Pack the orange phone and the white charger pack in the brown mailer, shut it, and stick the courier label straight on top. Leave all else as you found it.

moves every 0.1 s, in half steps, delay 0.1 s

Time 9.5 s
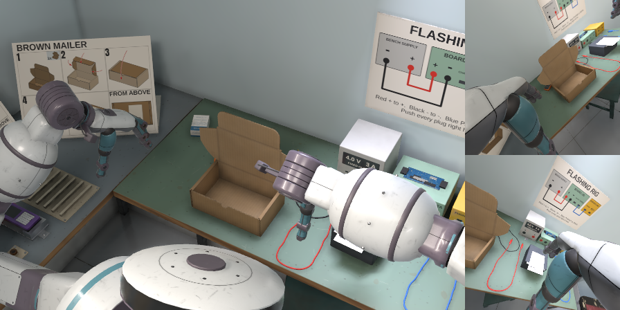C543 R536768483500600500571499570119t521486652i530630654m506630655e605719388 L419768535500600501430501429119t521514652i530370654m506370654e326790477

hold
L513490507500510500500
L536474520500526500500
L552460530500536500500
L556458532500540500500
L553458532500540500500
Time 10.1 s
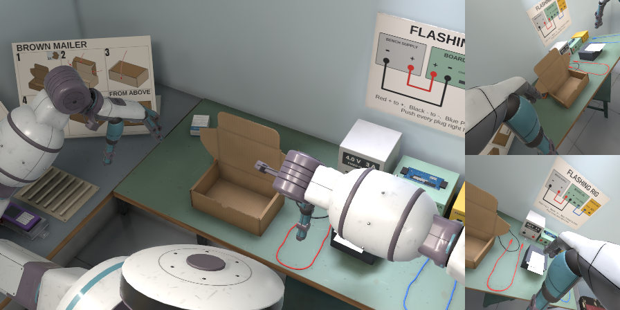C543 R536768483500600500571499570119t521486652i530630654m506630655e605719388 L428761540500600501415500447119t521514652i530370654m506370654e331781487

L553458532500540500500
L555458530499538498500
L555460530500538497500
L541470523502528499500
L519486511500514500500
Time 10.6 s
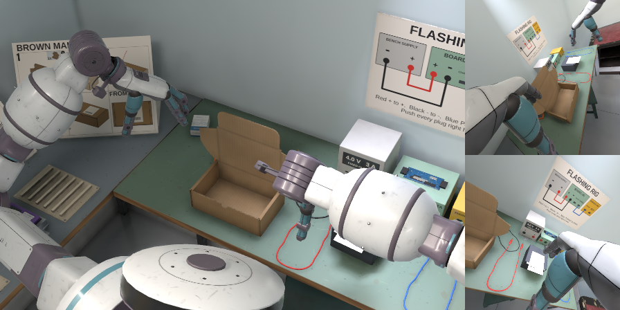C543 R536768483500600500571499570119t521486652i530630654m506630655e605719388 L441750547500600501403500477119t521514652i530370654m506370654e339765499

hold
L497500500
hold
B497503504
B491509516
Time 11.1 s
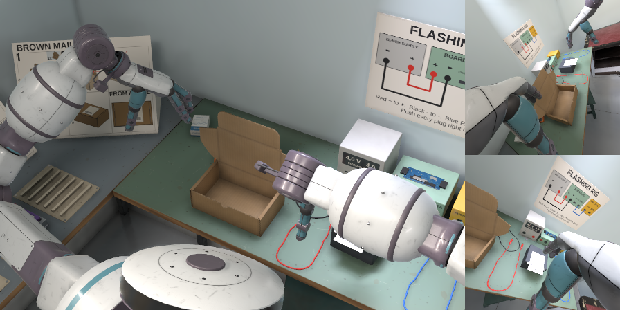C543 R536768483500600500571500571119t521486652i530630654m506630655e604719388 L441750548500600500402500478119t521514652i530370654m506370654e338764499

B482518531
L487500500500500497500 B474524542
B471527546
L492500499 B473526544
B479520535
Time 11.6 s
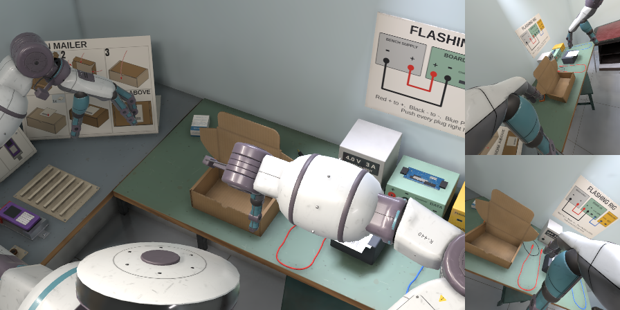C543 R500768493501600500560499580119t521486652i530630654m506630655e582719409 L397750544501600500406501465119t521514652i530370654m506370654e304764482

B488511520
hold
hold
hold
hold
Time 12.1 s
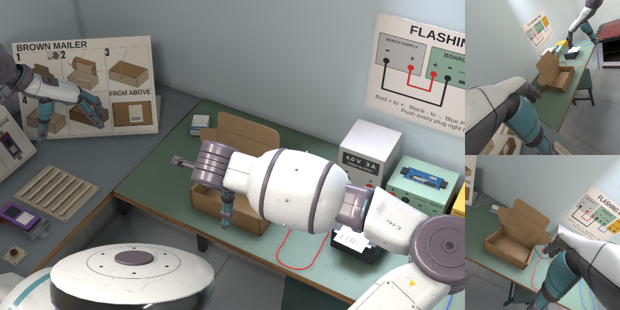C543 R494769495500600500558500582119t521486652i530630654m506630655e577719413 L389750542501600501407501462119t521514652i530370654m506370654e296764477

hold
hold
hold
hold
R531490526501498502500t500501501i500499501m500498500 L536512525500506500500
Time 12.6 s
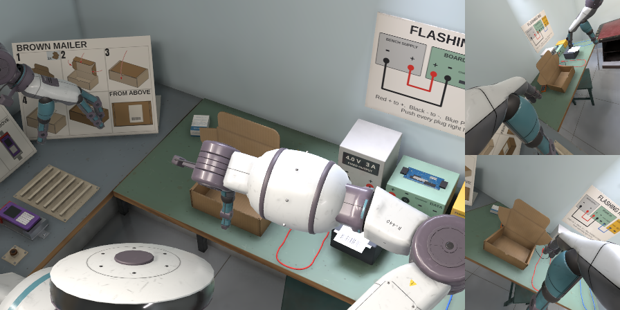C543 R493768495500600500558499582119t521486652i530630654m506630655e577719413 L388750542501600500408501462119t521514652i530370654m506370654e296764477

R560478552502498503500t500505501i500495501m500495500 L565526550500514500500
R576474567502498506500t500508501i500492501m500492500e526518472 L587534564500518500500
R579478567503498508500t500511501i500491500m500490500e522512473 L589534567500516500500
R575474565505496506500t500512501i500495499m500489500 L587532564499516498500
R574472564i500497498m500489500 L583530562500516497500
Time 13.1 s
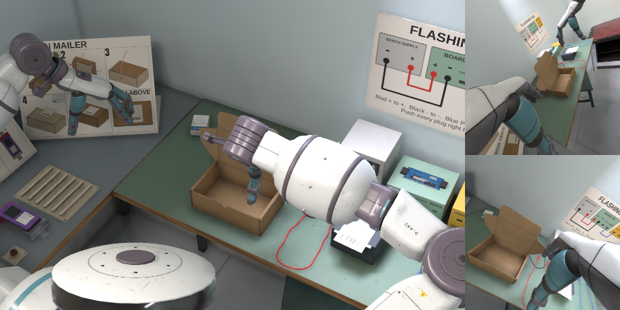C543 R510762510496600502555500583099t521498655i530616656m506618654e582722408 L408757557500600499403500475119t521514652i530370654m506370654e304751488

R575472565504498505500i500496499m500489500 L583532562502516499500
R576474567505498506500t500501498i500493499m500489500e508514494 L584534564502516499500
R576474567505496506500t500504499i500491500m500489500e506510495 L587534564502516499500
R571476561505496503500t500508500i500490500m500489500e503508500 L587532564500516497500e575466558
R544482539t500510500i500489500m500489500 L587534561500516497500
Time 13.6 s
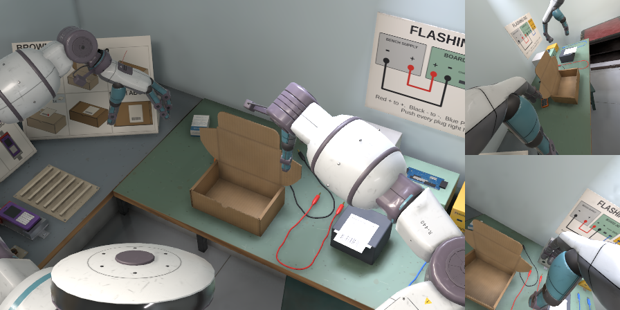C543 R529755526492600504553501585077t522506653i530606655m506601655e583726407 L430765573501600498401501489119t521514652i530370654m506370654e321738503

Rt500511500i500489500m500489500 L586540557502516499500
R498500501503500500500t500510500i500489500m500489500 L587546548502514499500
R499500498t500510500i500489500m500489500 L588550540502512499500
Rt500510500i500489500m500489500 L588558530502508499500
Rt500510500i500489500m500495500 L587564523502508499500
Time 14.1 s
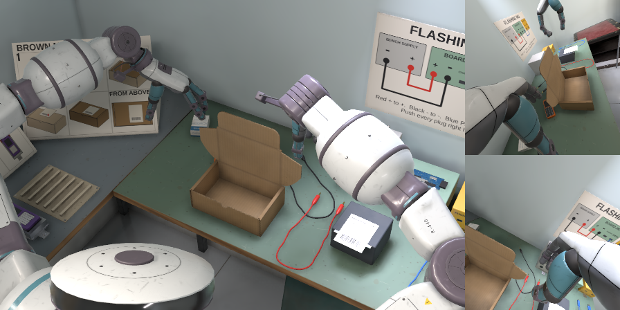C543 R531754528491599505553500585043t522522654i530588655m506584655e583726407 L453778584501600497400501501119t521514652i530370654m506370654e343733516

R500500500t500510500m500495500 L585568514502506499500
Rt500511500i500494500 L584570510502506499500
Rt500502499i500498499 L585570507
Rt500509498i500491498m500495499 L583572508502504499500
Rt500502500i500498500m500499500 L580572508502504499500
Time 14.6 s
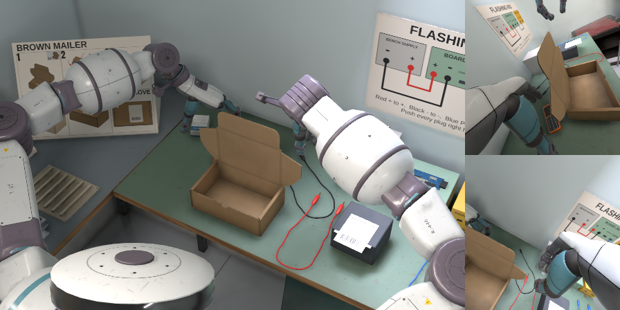C543 R531754528491599505553500585024t522534653i530578654m506578654e583726407 L475796587501600497400501506119t521514652i530370654m506370654e361736524

Rt500503501 L571572505502504499500
Rt500499500i500502500m500501500 L547570504
Rt501509498i500495499m500498499 L524564501
Rt500502500i500501500m500501500 L506540501
hold
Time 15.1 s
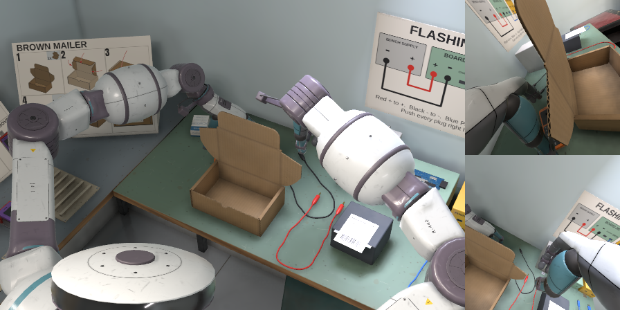C543 R531754528491599505553500585014t522541652i530575654m506576654e583726407 L485812588501600498400501508119t521514652i530370654m506370654e371742527

Rt499497501 L500500500
hold
hold
hold
L500516500500502500500
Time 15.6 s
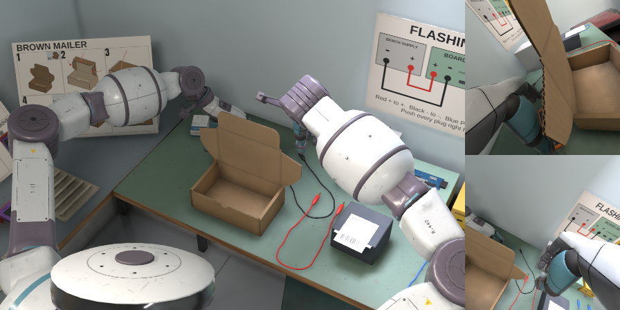C543 R531754528491599505553500585020t521538653i530578654m506578654e583726407 L486812588501600498400502508119t521514652i530370654m506370654e371742527

L502530499
L504540499500502500500
L504536499
L502532499
L500524500
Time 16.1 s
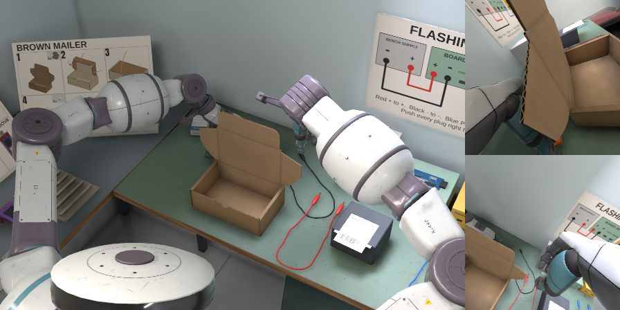C543 R531754528491599505553500585020t521538653i530578654m506578654e583726407 L486821588501600498400502509119t521514652i530370654m506370654e372746528

L500514500
hold
hold
Lt500499500i500501500m500502500
Lt500495501i500505501m500505500
Lt500492501i500508501m500509500
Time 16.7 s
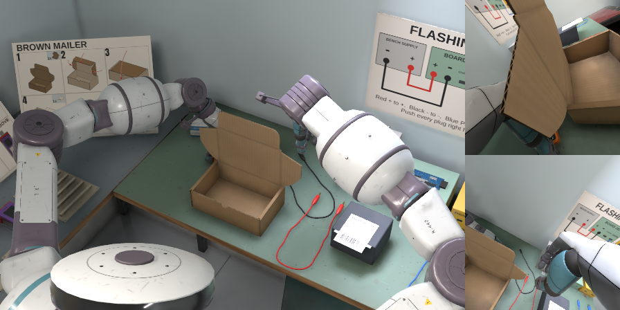C543 R531754528491599505553500585020t521538653i530578654m506578654e583726407 L486822588502600498400502509119t521513652i530372654m506370654e372747528

Lt500492501i500507500m500511500
L500502500t500493500i500505500m500506500
Lt500497500i500501500m500501500
Lt500491502i500505502m500502501
Lt500484503i500510502m500505501
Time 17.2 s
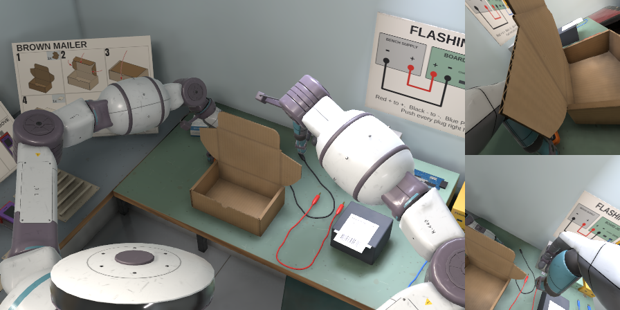C543 R531754528491599505553500585020t521538653i530578654m506578654e583726407 L486822588502600498400502509109t522507652i530377654m506378654e372747528

L500496500t500479503i500513502m500507501
L500472500
L497444502m500507500
L484420505
L469418506
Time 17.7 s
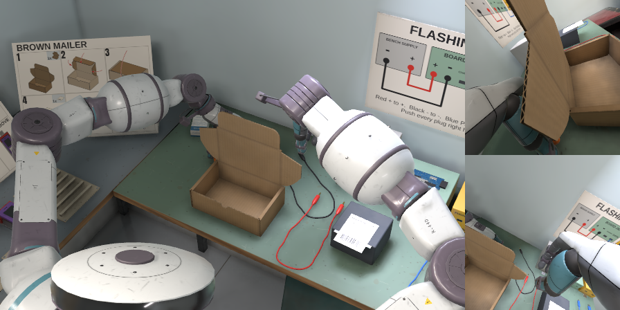C543 R531754528491599505553500585020t521538653i530578654m506578654e583726407 L486815588502600498400502509107t521506653i530379655m506378655e371743527

L474446506
L490480503
hold
hold
hold
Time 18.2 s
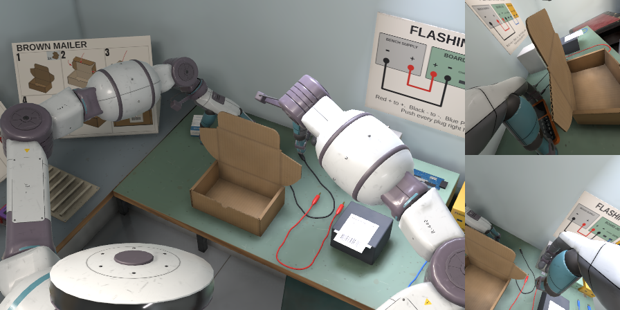C543 R531754528491599505553500585020t521538653i530578654m506578654e583726407 L482806589502600498400502509107t522506653i530379655m506378654e368740526

L499498498
L499498498
L499498498
hold
hold
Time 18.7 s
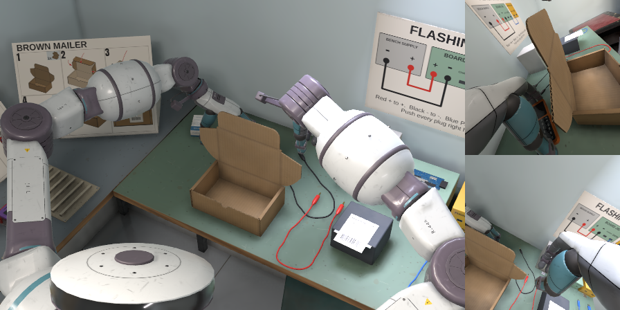C543 R531754528491599505553500585020t521538653i530578654m506578654e583726407 L481806589501600498400502509107t522506653i530379655m506378654e368740526

hold
L471466508
L440432515
L424412520
L423414515e458488485
L425416511500502500500e459484484
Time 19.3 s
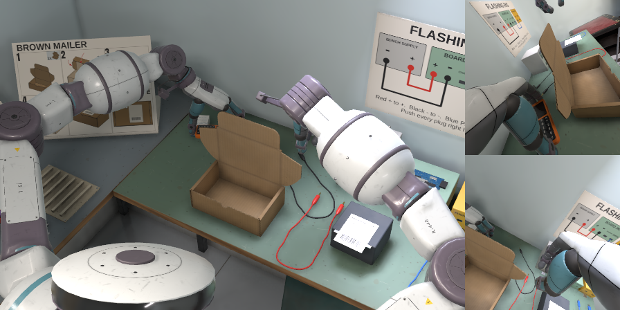C543 R531754528491599506553500585020t521538653i530578654m506578654e583726407 L470793592502600498400502509107t522506653i530379655m506378654e359737523

L427420502500506500500e461480483
L433426474498512501500e454480478
L440436443498518501500e443492474
L456454415498524501500
L473476399498528501500
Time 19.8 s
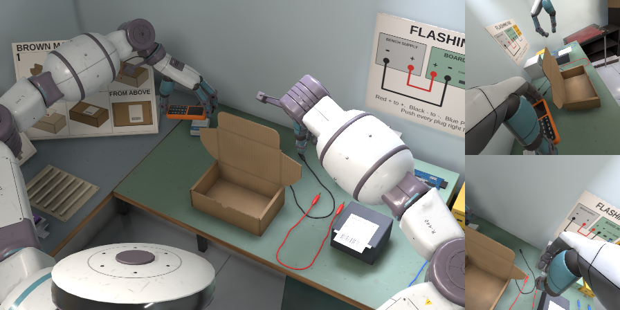C543 R531754528491599505553500585020t521538653i530578654m506578654e583726407 L453774586502600499402502518107t521506653i530379655m506378654e346734517

L497498390498530501500
L514514392498530501500
L533532400496526501500
L547546411496522501500
L561558426497518500500
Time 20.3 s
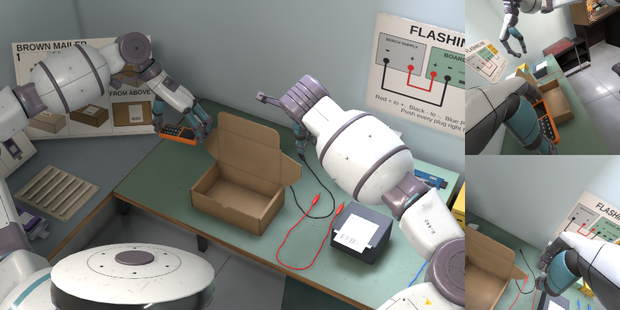C543 R531754528491599505553500585020t521538653i530578654m506578654e583726407 L456778557501600498410501543107t521506653i530379655m506378654e340735514

L571566438497514500500
L576570447497510500500e541510523
L577572452500508500500e546514525
L576572455500508500500
L572566458499508498500
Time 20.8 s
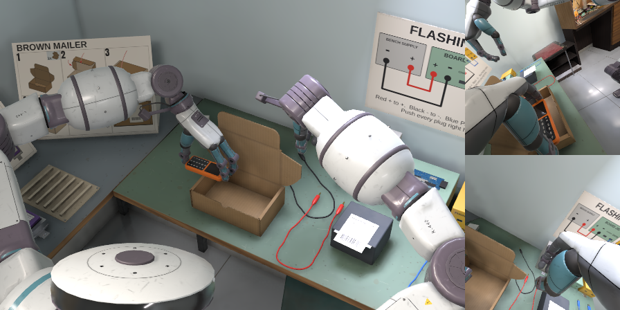C543 R531754528491599505553500585020t521538653i530578654m506578654e583726407 L473793544500600498414501551107t521506653i530379655m506378654e350737520

L547542473499506498500
L517516489
hold
L497500500
hold
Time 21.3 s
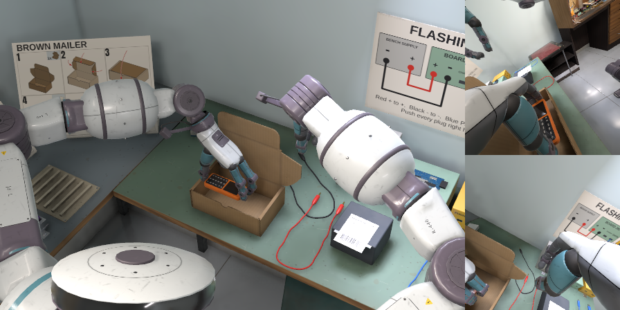C543 R531754528491599505553500585020t521538653i530578654m506578654e583726407 L480801540500600497416502554107t521506653i530379655m506378654e355738522

hold
L501500502
L502502503
hold
hold
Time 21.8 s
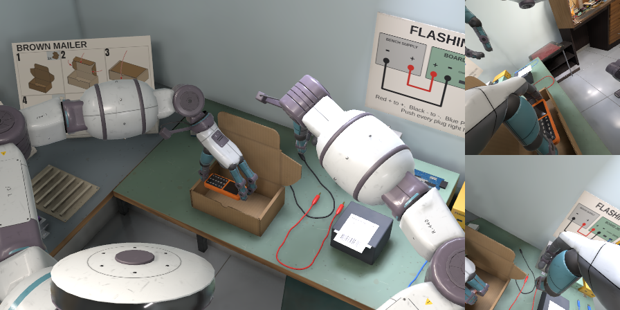C543 R531754528491599505553500585020t521538653i530578654m506578654e583726407 L481801540500600497416502554107t521506653i530379655m506378654e356738522

hold
L512520503502500499500
L523542507t502480502i499513502
L521560507
L511562501
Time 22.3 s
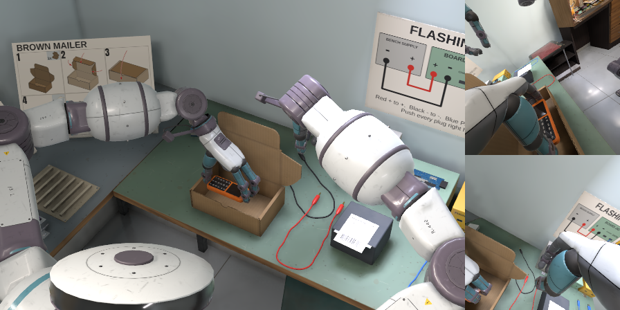C543 R531754528491599505553500585020t521538653i530578654m506578654e583726407 L484807541501600498416502554107t522506653i530379655m506378654e359740524

L502562499
L500556497
L502544499
L503532498t499480502
hold
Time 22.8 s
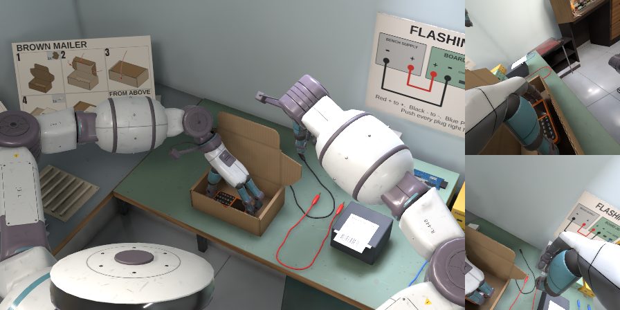C543 R531754528491599505553500585020t521538653i530578654m506578654e583726407 L485821541501600498416502554107t523505653i529378655m506378654e361745525

L502504499
L500502500
hold
Lt499485502i500510502m500505501
Lt500495501i500503501m500502500
Lt500501500i500499500m500499500
hold
Lm500499500
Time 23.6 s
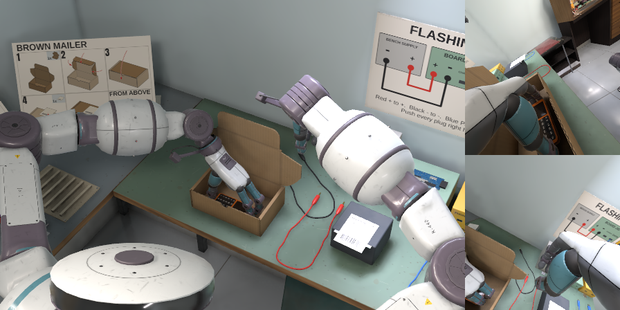C543 R531754528491599505553500585020t521538653i530578654m506578654e583726407 L485822541501600498416502554111t522508653i530377655m506377654e360745525

Lt500500501i500499500m500499500
Lt500502500m500496500
Lt500505499i500496500m500493500
Lm500493500
Lt500504498m500495500
Lt499501500
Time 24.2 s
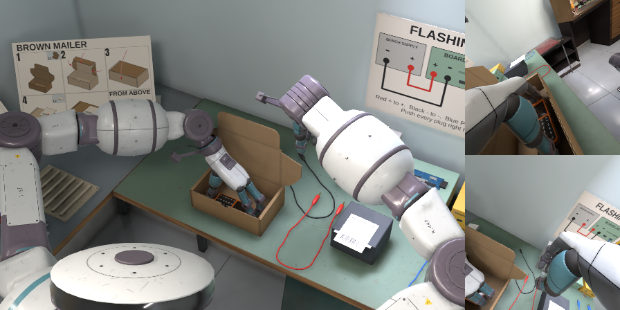C543 R531754528491599505553500585020t521538653i530578654m506578654e583726407 L485822541501600498416502554119t522513652i530372654m505371654e360745525

hold
Lt499499501
Lm501500501
hold
L500500500
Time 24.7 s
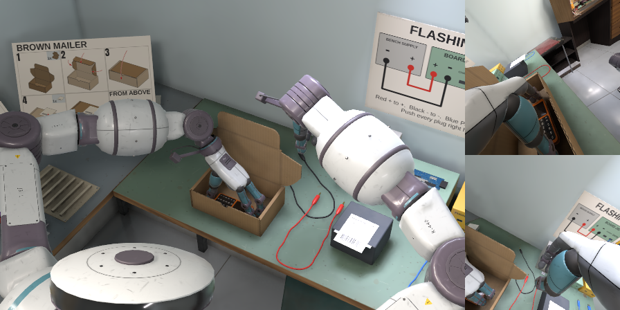C543 R531754528491599505553500585020t521538653i530578654m506578654e583726407 L485822541501600498416502554119t521512652i530373655m506370655e360745525

L500496500t500495502i500502501m500503500
L502470499m500504500
L502438499t500501500i500498500m500502500
L501410494e492472493
L492406493
L472422507501488502500
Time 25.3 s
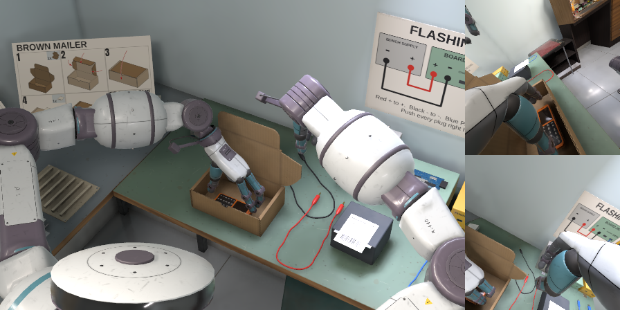C543 R531754528491599505553500585020t521538653i530578654m506578654e583726407 L485808540501600498416502554118t521511653i530373654m506372655e358740523

L451446521501476502500
L434472532502466503500
L427486537504462502500
L426494541504460502500
L426496539504462502500
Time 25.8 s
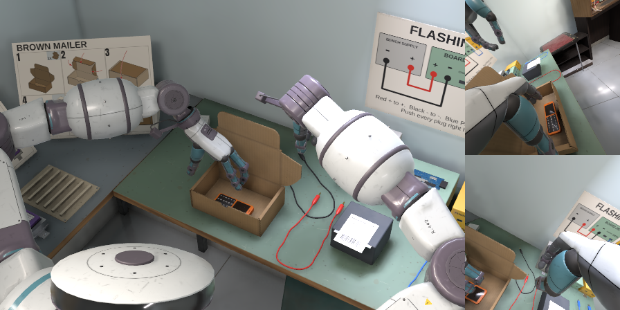C543 R531754528491599505553500585020t521538653i530578654m506578654e583726407 L470798547500600501405500531119t521512652i530373655m506372655e341737515

L426494539504462502500
L426494539504462502500
L426494541504460502500e440522463
L427494540505460503500
L428494542505462503500
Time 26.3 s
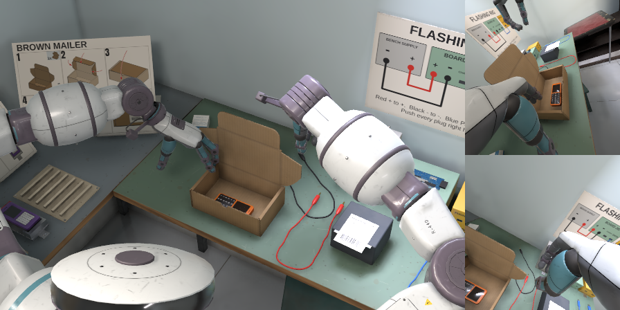C543 R531754528491599505553500585020t521538653i530578654m506578654e583727407 L449796559497600504400498492119t521512652i530373655m506372655e324741506

L434494542505462503500
L445498546504462502500
L459500551505462503500
L475502556505460503500
L489504560505460503500
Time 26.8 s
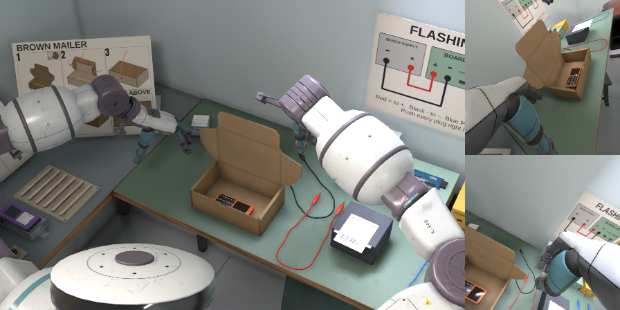C543 R531754528491599506553500585020t521538653i530578654m506578654e583726407 L436796570494600505408497462119t521512652i530373655m506372655e318743501

L505506565505462503500
L518508570505462503500e542478530
L533510573507462502500e557474539
L542512579507460502500e568472543
L546512581508460504500
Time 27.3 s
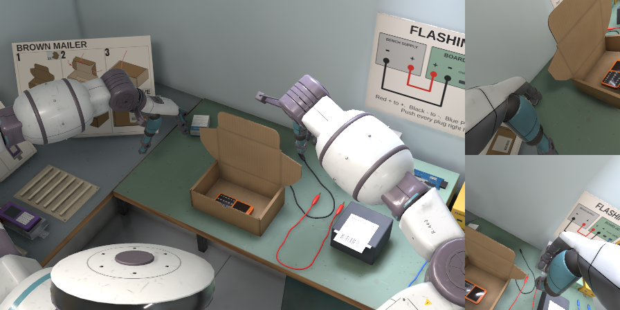C543 R531754528491599505553500585020t521538653i530578654m506578654e583726407 L441798590491599506430497429119t521512652i530373655m506372655e329737509

L545514579507462505500
L548510579505462503500
L548512579507462502500
L548512579508460504500
L545512579508460504500e604490537
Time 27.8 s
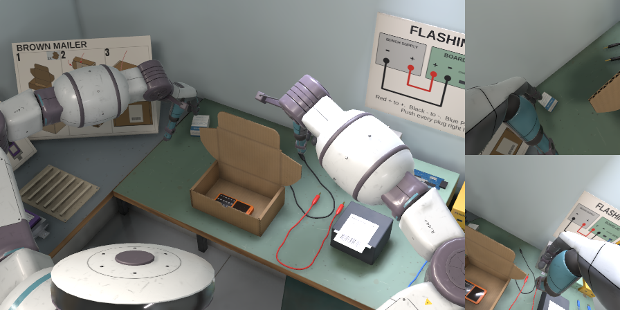C543 R531754528491599505553500585020t521538653i530578654m506578654e583726407 L451800608487599505455498411119t521512652i530373655m506372655e354730519

L548514579508462504500
L545520576507464502500
L538536557505472503500
L524548537504482502500
L511538517504492502500
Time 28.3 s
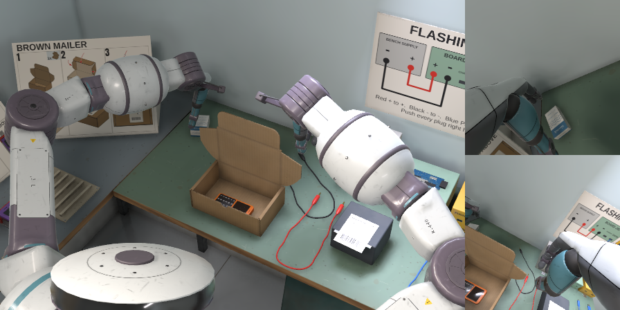C543 R531754528491599505553500585020t521538653i530578654m506578654e583726407 L462806626484599503484501401119t521512652i530373655m506372655e378731526

L504516505
hold
hold
hold
hold
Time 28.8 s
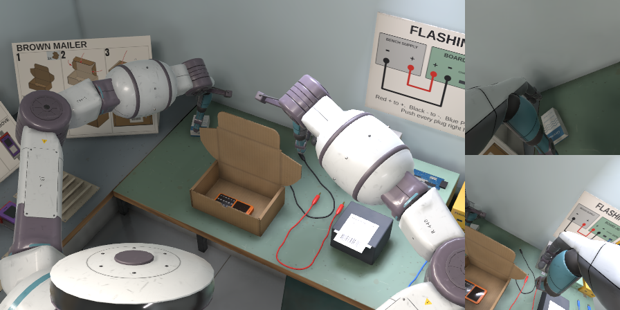C543 R531754528491599505553500585020t521538653i530578654m506578654e583726407 L462810627483598505486502401119t521512652i530373655m506372655e379732527

L503522500501500504500t501495501i500502500m500502499
L504540499501500507500t501491501i500506500m500506499
L506548498499500508500t500489501i500508500m500509500
L504540499499500506500t500490500i500507499m500510500
L502534499i500507499m500506500
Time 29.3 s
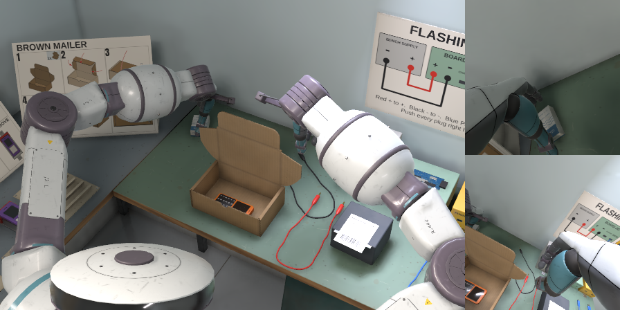C543 R531754528491599505553500585020t521538653i530578654m506578654e583726407 L463817627479598504486501401102t521503653i530382655m506380654e384735528

L499528498501500502500i500503499m500505500
L499518498t500502498i500503500m500504500
Lt500500499
Lt500498500i500502500m499500500
Lt500493501i500504500m500501500
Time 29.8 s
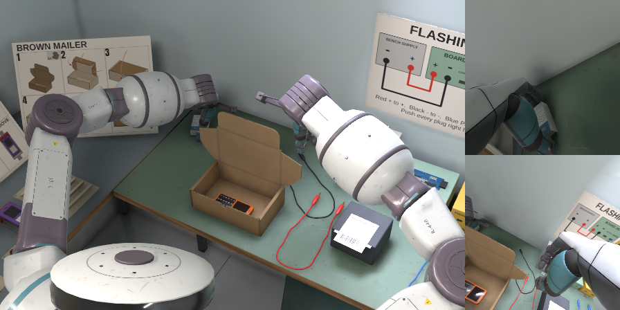C543 R531754528491599505553500585020t521538653i530578654m506578654e583726407 L463822627478597505486502401090t522498653i529388655m506387654e384736528

Lt500499500i501500500
Li500499500m500501500
hold
Li500499500
L498500501
hold
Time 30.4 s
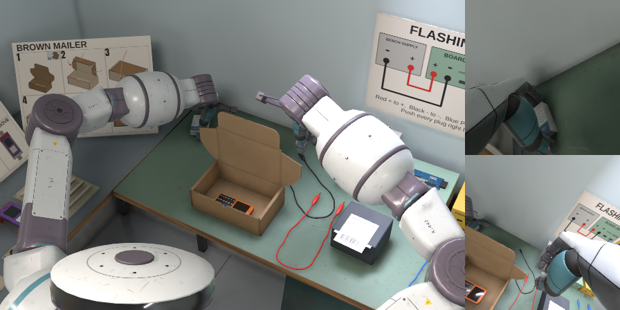C543 R531754528491599505553500585020t521538653i530578654m506578654e583726407 L463822627478597505486502401089t522497653i530388655m506388654e384736528

hold
hold
Lt500495500i500503500m500504500
Lt500491500i500507500m500507500
Lt500489500i500510500m500510500
Lt500489500i500511500m500511500
